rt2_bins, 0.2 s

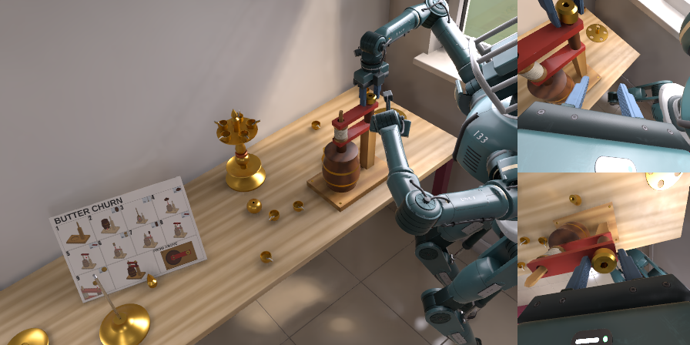R 403 -236 1111, 0 0 -100, -75 -67 0, 50. L 341 -78 1110, -15 -70 -70, -97 23 -2, 52. Base. Camera 490 1153 2141, 17 -70 -70, -99 -12 -11

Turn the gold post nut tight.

0 128 128 128 127 128 214 138 128 128 128 128 128 128 134 128 128 128
